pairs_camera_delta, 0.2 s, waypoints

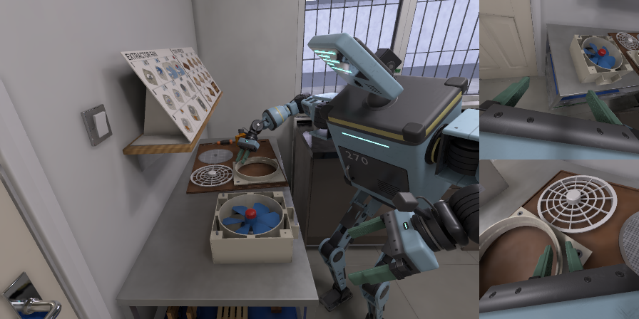R 4 6 1285, -43 88 -23, -78 -23 59, 26. L 230 185 480, -68 49 55, 36 -43 83, 110. Base. Camera 606, -6 -90 -43

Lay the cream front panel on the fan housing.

R: position x=+0 y=+0 z=+0 rotation rx=+0.5 ry=-0.1 rz=+0.1 grip=-26 | L: position x=+0 y=+0 z=+0 rotation rx=+0.1 ry=+0.0 rz=+0.1 | base forward=+0 left=+0 turn_left=+0.0
